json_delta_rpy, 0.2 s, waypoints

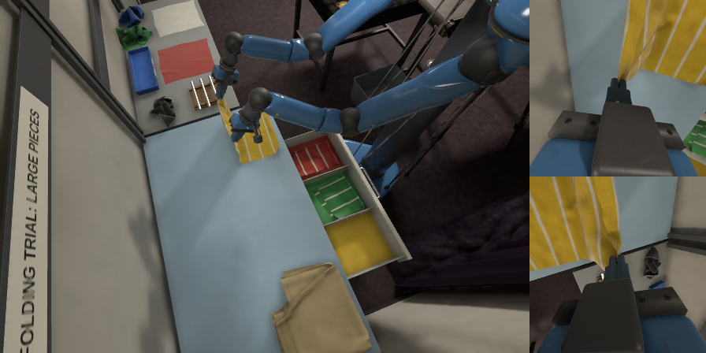R 758 -187 1000, 45 19 -87, 86 19 48, 3. L 726 51 1015, 48 -6 -88, -88 -6 -47, 2. Base. Camera 691 596 1826, -5 -41 -91, -98 20 -4

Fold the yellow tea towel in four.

{"right": {"position": {"x": 10.5, "y": 0.3, "z": -9.1}, "rotation": {"roll": -0.3, "pitch": 1.5, "yaw": 0.5}, "grip": 0.00}, "left": {"position": {"x": 9.4, "y": 0.6, "z": -9.6}, "rotation": {"roll": -0.1, "pitch": 1.3, "yaw": -0.5}, "grip": 0.03}, "base": {"forward": 0.0, "left": -0.1, "turn_left": 0.0}}
